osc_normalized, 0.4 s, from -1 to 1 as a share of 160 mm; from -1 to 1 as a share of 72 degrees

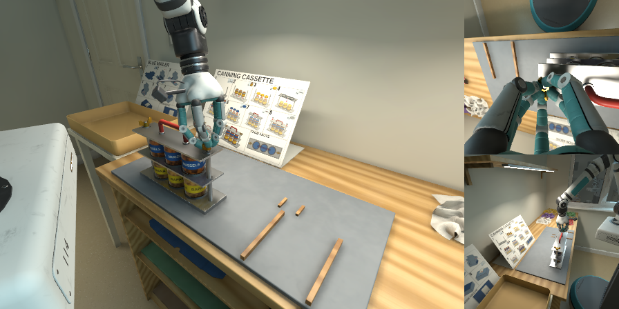R 421 206 1018, 2 -28 -96, 57 79 -22, 9, tips 0 -11 145, 17 -10 146, 11 13 146, -5 9 148, -8 -2 146. Base. Camera 227 -247 1252, 43 76 -48, 87 -49 -1

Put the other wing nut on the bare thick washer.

[-0.003, -0.007, 0.005, 0.053, 0.007, 0.000, 0.66, 0.000, -0.099, 0.023, 0.071, -0.027, 0.027, 0.058, 0.071, 0.032, -0.091, 0.128, 0.036, -0.143, -0.046, 0.037, 0.000, 0.000, 0.000]
